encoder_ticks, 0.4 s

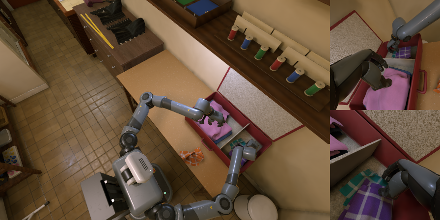R joints 77 40 -78 59 67 -42 35, 812 -168 54, 10 2 -100, 98 17 10, 30, tips 17 23 123, 26 70 125, 6 70 125, -13 40 67. L joints 78 59 -54 105 80 -64 26, 632 56 238, 6 -8 -100, -78 62 -10, 34, tips 17 -21 123, 26 -72 125, 6 -72 125, -13 -40 66. Torso joints 520. Base. Camera 132 -132 1218, 24 40 -88, 86 -51 0
2926,2508,1161,2717,2813,1566,2450,30,17,23,123,26,70,125,6,70,125,-13,40,67,2933,2725,1428,3238,2961,1319,2344,34,17,-21,123,26,-72,125,6,-72,125,-13,-40,66,520,0,0,2048

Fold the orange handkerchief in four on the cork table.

2902,2517,1161,2737,2694,1646,2544,31,17,23,123,26,70,124,6,71,124,-13,40,67,2933,2725,1428,3238,2961,1319,2343,34,17,-21,123,25,-72,125,6,-72,125,-13,-40,67,520,0,0,2048
